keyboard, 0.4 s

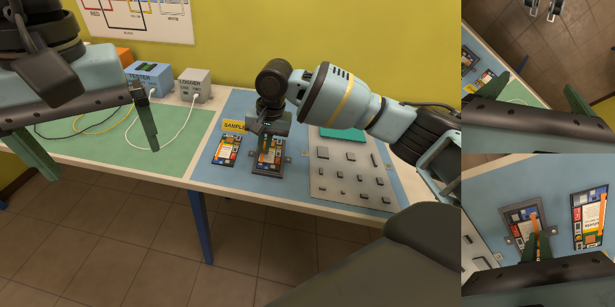R 95 414 433, 0 100 0, -97 0 25, 7. L -162 191 189, 0 100 0, -91 0 -42, 110. Base. Camera 454, 0 71 71, 100 0 0

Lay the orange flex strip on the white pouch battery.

R> a1 f5 q1 x1
